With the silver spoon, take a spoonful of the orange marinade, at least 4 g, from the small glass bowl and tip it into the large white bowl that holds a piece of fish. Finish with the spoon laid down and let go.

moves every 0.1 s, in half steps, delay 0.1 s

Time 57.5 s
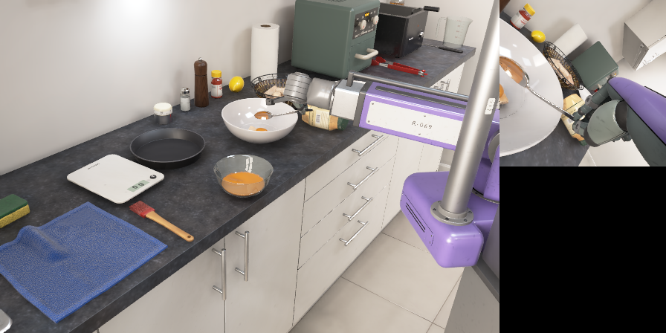C529 R542645590525589539503459591000t515541622i524552621m506552623r492528565l484531556e556612535

hold
hold
hold
hold
hold
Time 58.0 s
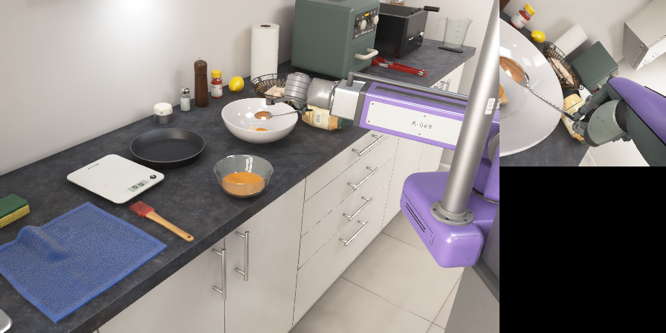C529 R542645590525589539503459591000t515541622i524552621m506552623r492528565l484531556e556612535

hold
hold
hold
hold
hold
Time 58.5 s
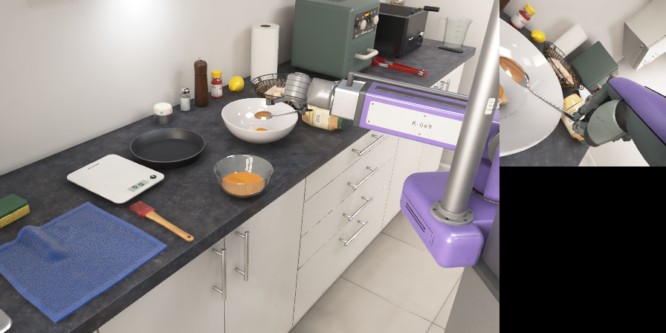C529 R542645590525589539503459591000t515541622i524552621m506552623r492528565l484531556e556612535

hold
hold
hold
hold
hold
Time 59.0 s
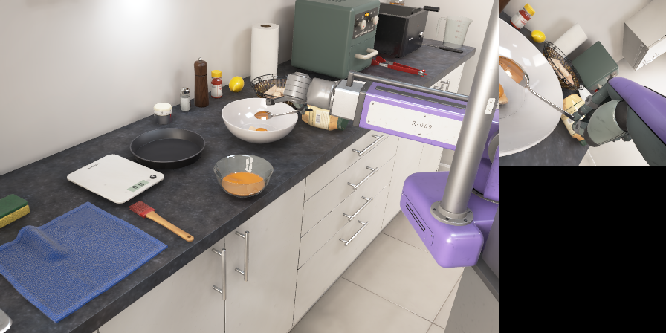C529 R542645590525589539503459591000t515541622i524552621m506552623r492528565l484531556e556612535

hold
hold
hold
hold
hold
